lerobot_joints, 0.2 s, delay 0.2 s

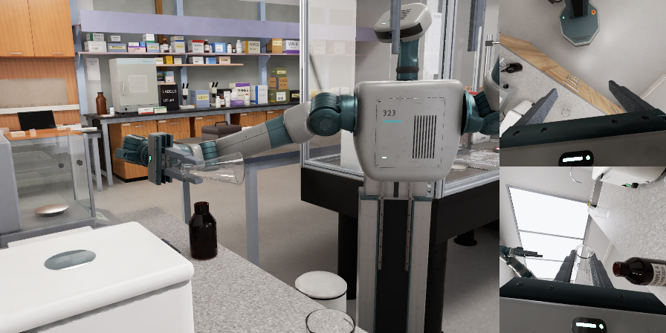R joints -26 66 45 91 -33 77 17, 467 -542 1134, 51 85 -12, -5 -11 -99, 35. L joints 142 5 -106 67 142 -101 60, 522 -34 1399, 0 0 -100, 0 100 0, 128. Torso joints 718. Camera 1419 -226 1351, -96 -19 -21, -19 98 -3
{"right_j1.pos": -26.0, "right_j2.pos": 66.3, "right_j3.pos": 44.5, "right_j4.pos": 91.3, "right_j5.pos": -32.5, "right_j6.pos": 77.2, "right_j7.pos": 17.1, "right_grip.pos": 27, "left_j1.pos": 142.3, "left_j2.pos": 4.5, "left_j3.pos": -106.5, "left_j4.pos": 67.3, "left_j5.pos": 141.9, "left_j6.pos": -101.5, "left_j7.pos": 60.4, "left_grip.pos": 100, "t1.pos": 717.5}

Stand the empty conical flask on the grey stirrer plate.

{"right_j1.pos": -26.4, "right_j2.pos": 76.7, "right_j3.pos": 49.3, "right_j4.pos": 86.6, "right_j5.pos": -52.3, "right_j6.pos": 70.8, "right_j7.pos": 12.8, "right_grip.pos": 20, "left_j1.pos": 142.4, "left_j2.pos": 4.6, "left_j3.pos": -106.4, "left_j4.pos": 67.4, "left_j5.pos": 142.0, "left_j6.pos": -101.4, "left_j7.pos": 60.4, "left_grip.pos": 100, "t1.pos": 717.5}
